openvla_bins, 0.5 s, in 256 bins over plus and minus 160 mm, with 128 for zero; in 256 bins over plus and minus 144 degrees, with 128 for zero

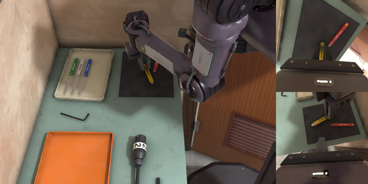R 134 -75 1201, -55 50 67, 15 -73 66, 0. L 28 -98 1256, 15 65 75, 95 -31 8, 13. Base. Camera 895, -3 -68 -73

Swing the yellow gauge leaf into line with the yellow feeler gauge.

96 133 141 128 128 128 1 127 98 147 128 115 114 23 128 128 128
